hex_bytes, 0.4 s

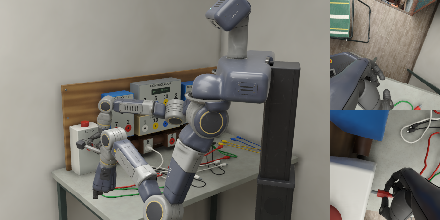R -323 648 1682, -72 69 -12, 65 72 23, 2, tips 15 35 106, 19 58 108, 7 46 62, -11 44 56, -22 42 51. L -236 639 1320, -23 60 76, 9 -77 63, 13, tips 17 -27 106, 17 -67 108, 6 -43 74, -10 -40 66, -22 -39 59. Base. Camera 769, 0 26 97, 100 -1 0

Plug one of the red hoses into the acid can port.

85A7E1826800800800FFF81486E7A181D79F7998008008008008008008008008008007FE7FC800800800DCF800800800800800800800800800800800800800800800800800800
